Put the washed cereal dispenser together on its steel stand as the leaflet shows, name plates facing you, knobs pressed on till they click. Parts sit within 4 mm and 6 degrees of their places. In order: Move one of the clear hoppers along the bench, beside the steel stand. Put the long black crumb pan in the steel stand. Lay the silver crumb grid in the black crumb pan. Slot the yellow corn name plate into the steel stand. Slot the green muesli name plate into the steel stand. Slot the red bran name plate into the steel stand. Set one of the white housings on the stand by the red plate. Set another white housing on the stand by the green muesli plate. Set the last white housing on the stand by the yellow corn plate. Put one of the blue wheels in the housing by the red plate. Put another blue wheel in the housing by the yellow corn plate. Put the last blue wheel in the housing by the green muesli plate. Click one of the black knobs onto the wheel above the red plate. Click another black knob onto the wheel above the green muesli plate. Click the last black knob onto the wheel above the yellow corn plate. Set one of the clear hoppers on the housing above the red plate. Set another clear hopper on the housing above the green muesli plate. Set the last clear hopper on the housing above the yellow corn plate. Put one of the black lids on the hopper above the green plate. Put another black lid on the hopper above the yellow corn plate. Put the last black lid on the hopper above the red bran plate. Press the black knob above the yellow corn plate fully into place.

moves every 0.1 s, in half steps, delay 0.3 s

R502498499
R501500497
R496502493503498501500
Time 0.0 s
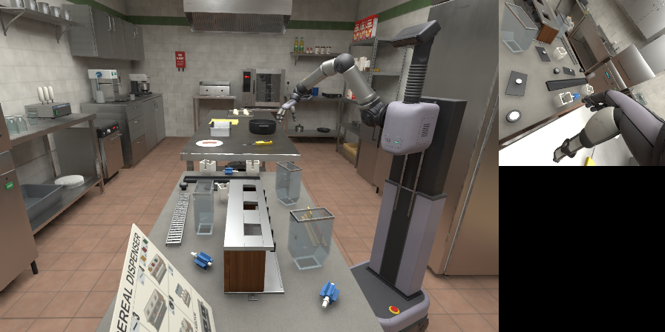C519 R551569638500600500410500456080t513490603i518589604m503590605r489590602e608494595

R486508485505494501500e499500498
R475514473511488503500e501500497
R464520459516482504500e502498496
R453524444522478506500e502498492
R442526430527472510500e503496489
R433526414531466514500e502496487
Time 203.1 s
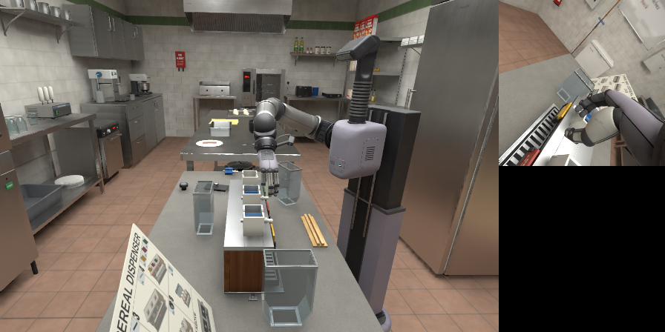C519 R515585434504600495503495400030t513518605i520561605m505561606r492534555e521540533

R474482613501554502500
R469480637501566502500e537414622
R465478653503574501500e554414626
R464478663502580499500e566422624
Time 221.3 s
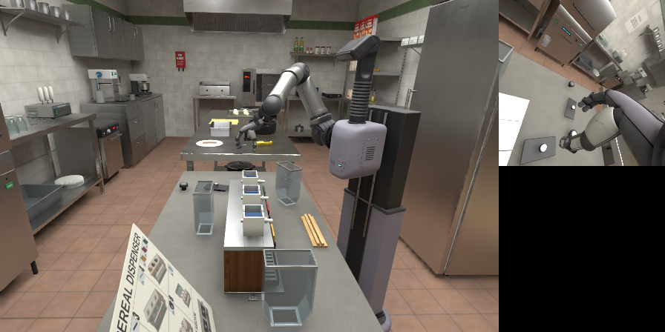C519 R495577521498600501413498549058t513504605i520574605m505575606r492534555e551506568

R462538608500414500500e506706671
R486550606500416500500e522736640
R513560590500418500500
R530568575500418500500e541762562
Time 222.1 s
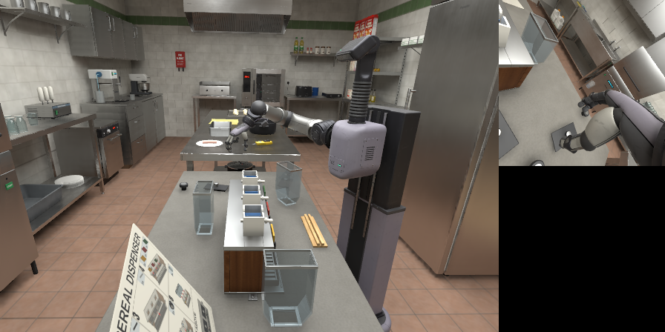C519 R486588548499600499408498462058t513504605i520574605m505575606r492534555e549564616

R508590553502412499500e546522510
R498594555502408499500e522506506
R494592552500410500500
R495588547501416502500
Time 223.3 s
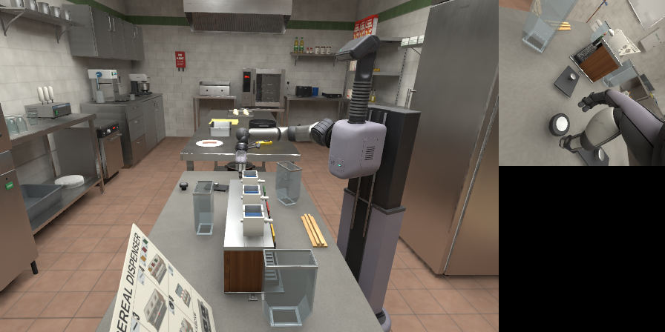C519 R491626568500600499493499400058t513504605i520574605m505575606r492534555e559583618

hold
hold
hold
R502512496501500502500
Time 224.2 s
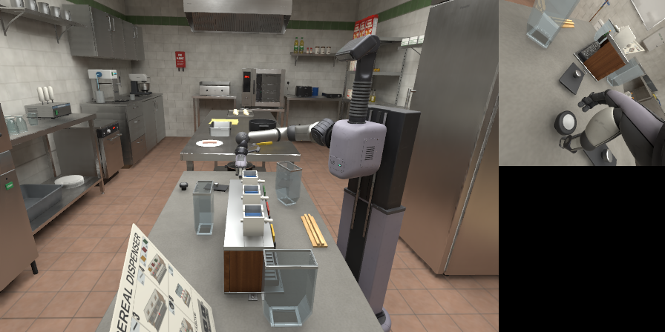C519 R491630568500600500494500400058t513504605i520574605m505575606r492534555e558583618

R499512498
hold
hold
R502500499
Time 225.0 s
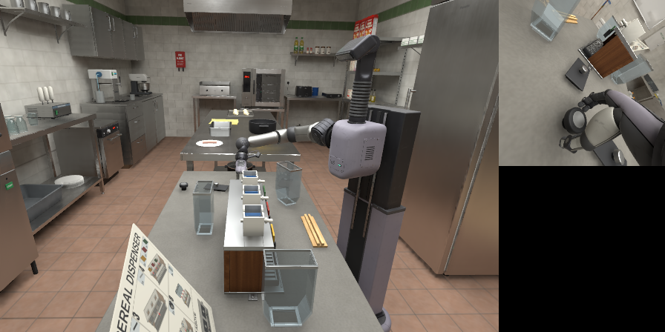C519 R491637568500600500494500400058t513504605i520574605m505575606r492534555e558584618

hold
Ri500496500m500495500
Rt500504500i500496500m500495500
Rt500504500i500495500m500495500
Rt500504500i500495500m500494500
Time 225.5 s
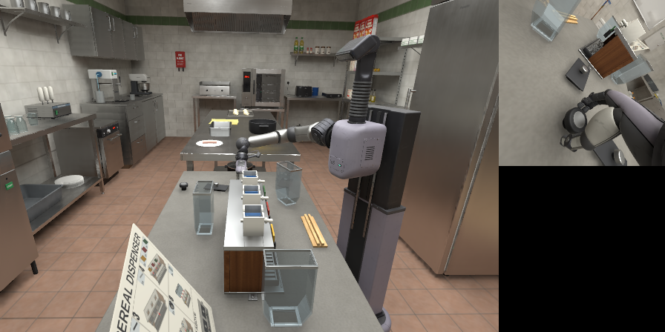C519 R492637568500600500494500400051t513507605i520571605m505571606r492534555e558584618

Rt500504500i500495500m500494500
Rt500504500i500495500m500494500
Rt500499500i500495500m500499500
Rt500501500i500499500m500498499
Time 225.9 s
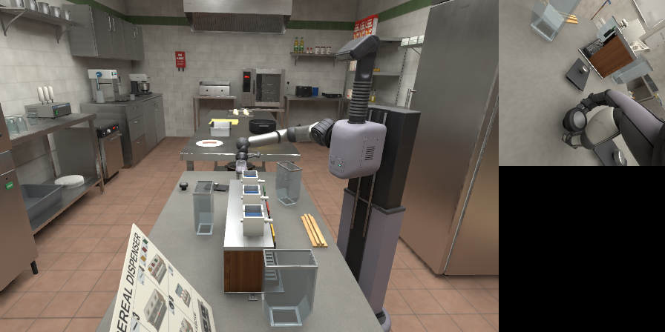C519 R492637568500600500494500400041t513512605i519566606m505565606r492534555e558584618

Rt501515498i500494499m500493498r500500499
Rt502529493i499488497m499487495r500500497
Rt503536487i498483495m499483493
Rt503534488r500500498
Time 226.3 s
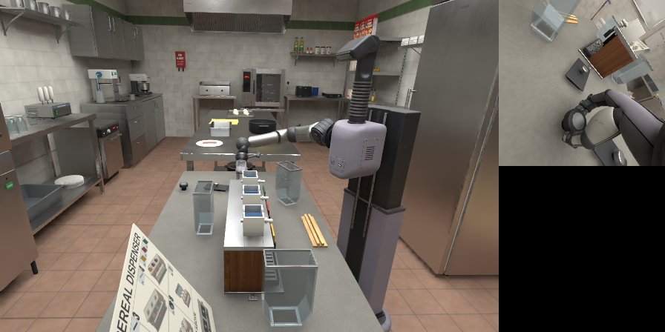C519 R492637568500600500494500400038t513511605i520562606m505562606r492534555e558584618

Rt503535487i498481494m500481493r500500498
Rr500500498
Rr500500498
hold
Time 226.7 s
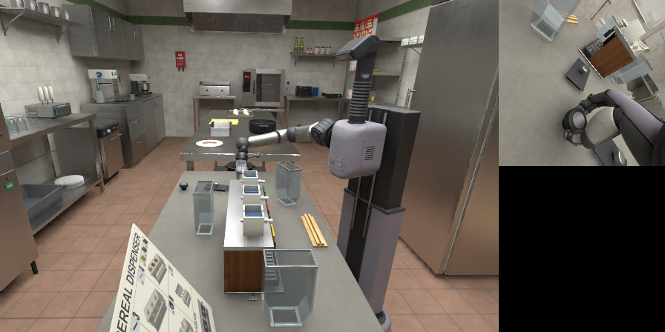C519 R492637568500600500494500400033t513515604i519562605m504561605r492534552e558584618

Ri498482495r500500498
hold
R501494497
R501474495499500503500t502535487r500501498
R505450488501500506500
R511422475505496520500
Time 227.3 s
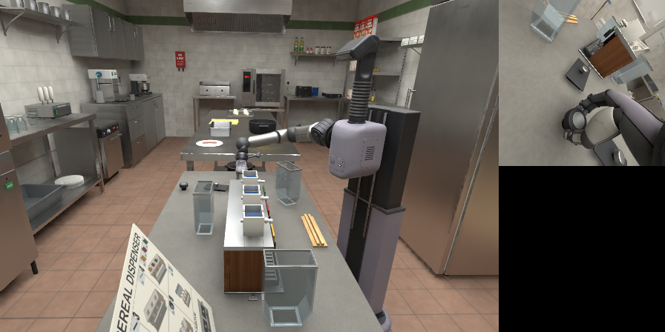C519 R492637568500600500494500400033t513515605i520561605m505561605r492534549e558584618

R520402458510494536500
R529382439512490556500r500501500e540534502
R533370427513488565500e532530500
R516380433512490563500e511514498
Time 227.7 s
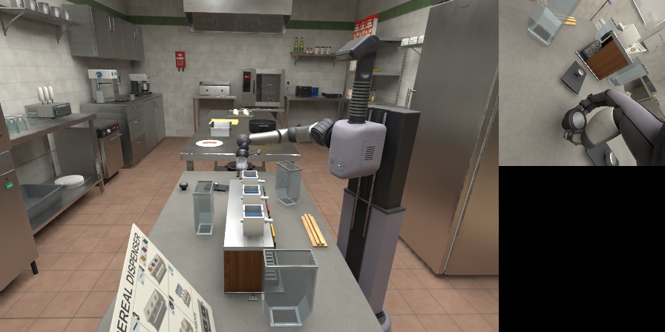C519 R492631567497600501494501400033t513515604i520561605m505561605r492535547e560585618

R488394444510492557500e486490499
R453398449509490555500
R427390443509490559500
R417384426508488565500
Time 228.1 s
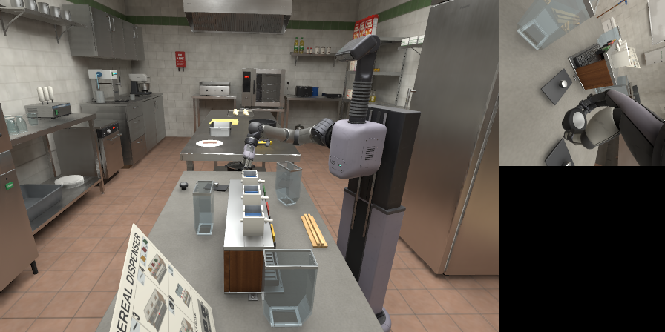C519 R495612557466594506499506400033t513515604i520561605m505561605r492536547e565589619

R416386408506488566500
R426400386505488564500
R439416364506488561500
R458436346503490556500
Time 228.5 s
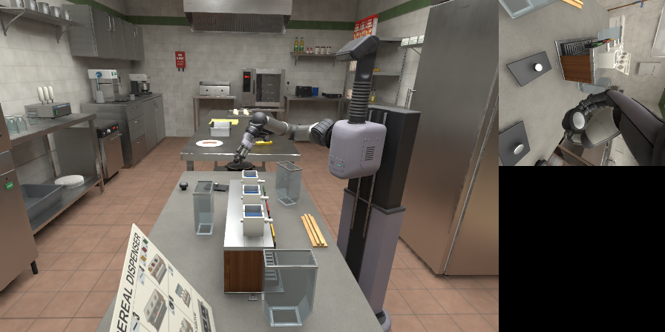C519 R485595549438578508501511401033t513515604i520561605m505561605r492536547e557580618

R479454331503490552500
R504472321501488546500
R524484316502488543500
R546494318499488542500
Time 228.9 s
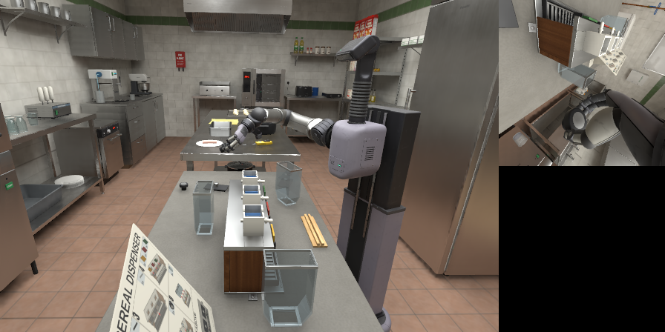C519 R473579530416553507501516401033t513515604i520561605m505561605r492536547e545558613

R563500323498490540500e416460350
R583504333497490541500e425476342
R598506343496490540500e453454321
R605508364496492537500e494420309
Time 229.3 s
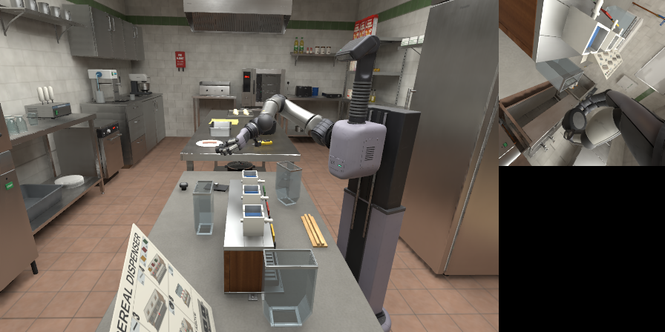C519 R474575503405531504502518402033t513515604i520561605m505561605r492536547e531540594

R607510386498492532500e518422318
R613516403498494524500
R626526414499496514500
R638544423
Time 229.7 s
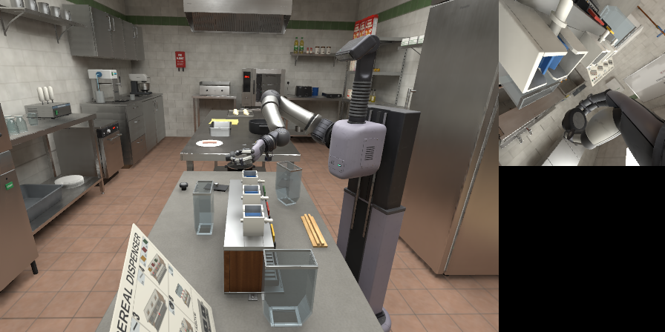C519 R485575480401513499503518402033t513515605i520561605m505561605r492536547e522533567

R646566433e539516333
R641586447e563516328
R627602463e569532338
R599600472
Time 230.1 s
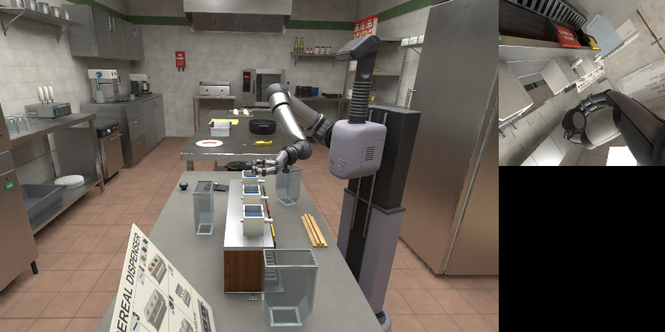C519 R503577464400500496504517402033t513515605i520561605m505561605r492536547e526527542

R566580475
R536552474
R513528478
R494514485
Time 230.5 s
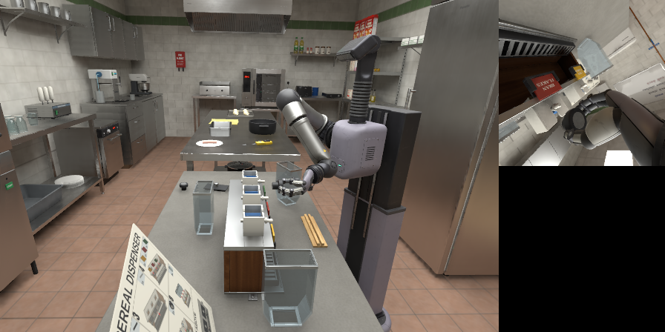C519 R526593455400499496504517402033t513515605i520561605m505561605r492536547e535532516

R470506492
R459502497
R462500499
R477498500
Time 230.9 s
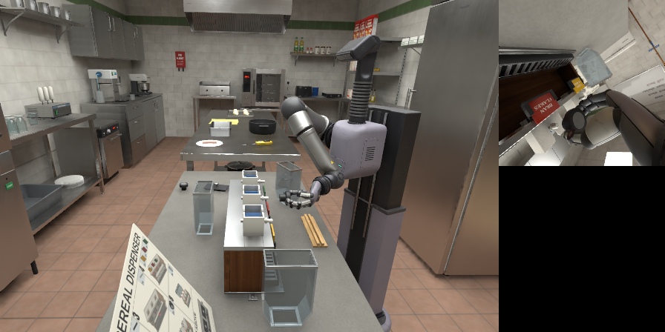C519 R530600452400499496504517402033t513515605i520561605m505561605r492536547e538537509

hold
R497498499
hold
hold
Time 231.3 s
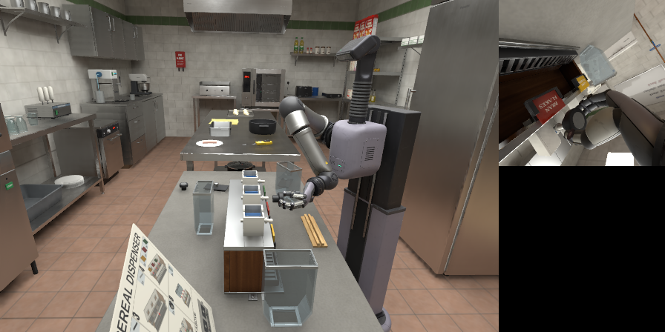C519 R524600451400500496504517402033t513515605i520561605m505561605r492536547e536536511

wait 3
R501500502
hold
hold
R491498501501502502500
R484496500
R479496501
R479498501
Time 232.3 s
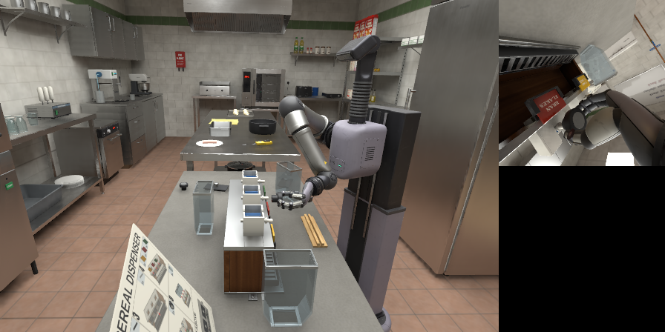C519 R524600452400500496504517402033t513515605i520561605m505561605r492536547e536536511

R479498501t504535487i498481494m500482494
R481498500
R486498499
hold
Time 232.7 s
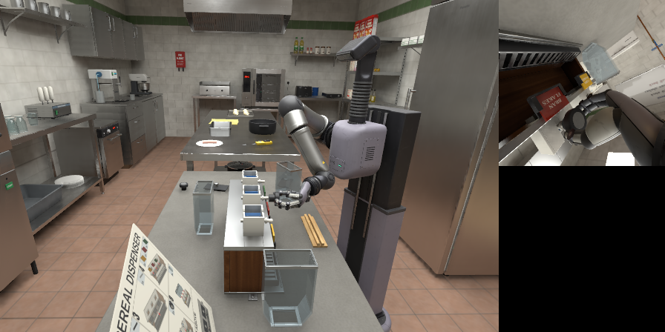C519 R521600452400499497503518402033t513515605i520561605m505561605r492536547e536536512

hold
hold
hold
R495500499
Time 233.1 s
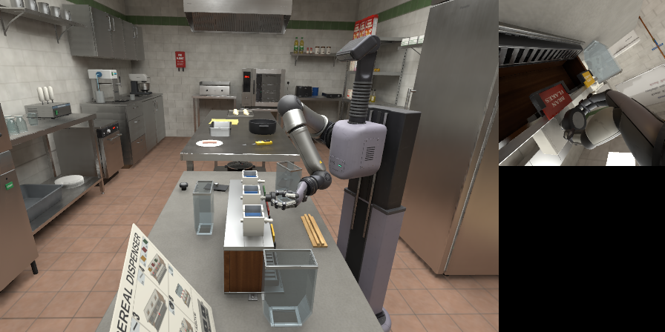C519 R519600452400499497503518402033t513515605i521561605m506561606r492536547e535535513

R487498498
R483498498
R484498500
R486500499
R488500500
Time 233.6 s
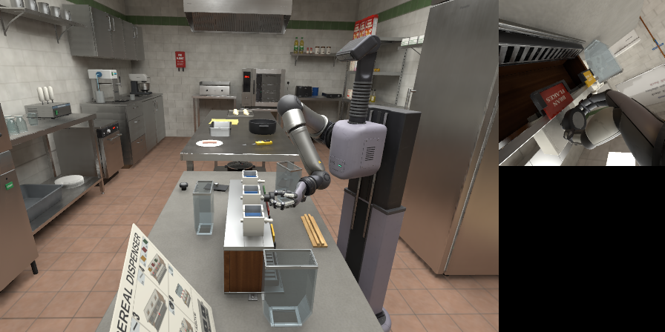C519 R518600451400499497503518402033t513515605i521561605m506561606r492536547e535535513

R488500500
R491500501
R498500501
R505502501e497506499
